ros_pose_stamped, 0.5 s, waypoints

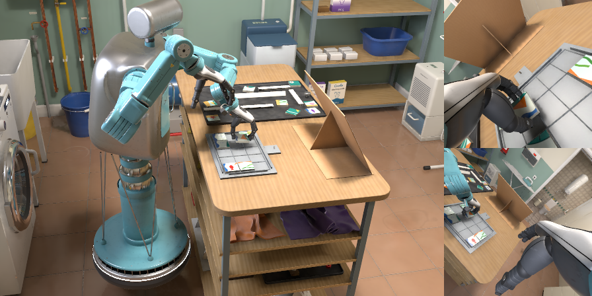R 361 -400 363, 0 0 -100, 92 38 0, 96, tips 15 -12 123, 21 106 124, 4 106 125. L 463 -67 55, -9 -2 -100, -97 -23 9, 50, tips 15 -13 124, 24 -78 126, 7 -78 125. Base. Camera 456 -1814 1050, -4 86 -52, 100 5 2
right_pose: {position: {x: 0.3606, y: -0.4001, z: 0.3626}, orientation: {x: 0.555, y: 0.832, z: -0.002, w: 0.000}}
right_gripper: {position: 0.0960}
right_thumb: {thumb_x: 0.0150, thumb_y: -0.0120, thumb_z: 0.1231}
right_index: {index_x: 0.0212, index_y: 0.1056, index_z: 0.1243}
right_middle: {middle_x: 0.0041, middle_y: 0.1063, middle_z: 0.1253}
left_pose: {position: {x: 0.4635, y: -0.0671, z: 0.0550}, orientation: {x: 0.783, y: -0.620, z: -0.029, w: 0.034}}
left_gripper: {position: 0.0501}
left_thumb: {thumb_x: 0.0149, thumb_y: -0.0132, thumb_z: 0.1243}
left_index: {index_x: 0.0239, index_y: -0.0782, index_z: 0.1256}
left_middle: {middle_x: 0.0066, middle_y: -0.0783, middle_z: 0.1250}
base: {forward: 0.0000, left: 0.0000, turn_left: 0.000}

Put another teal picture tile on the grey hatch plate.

right_pose: {position: {x: 0.3606, y: -0.4002, z: 0.3621}, orientation: {x: 0.555, y: 0.832, z: -0.001, w: 0.000}}
left_pose: {position: {x: 0.4014, y: -0.1257, z: 0.0430}, orientation: {x: 0.787, y: -0.615, z: -0.033, w: 0.041}}
left_gripper: {position: 0.0356}
left_thumb: {thumb_x: 0.0161, thumb_y: -0.0240, thumb_z: 0.1233}
left_index: {index_x: 0.0229, index_y: -0.0728, index_z: 0.1243}
left_middle: {middle_x: 0.0064, middle_y: -0.0729, middle_z: 0.1240}
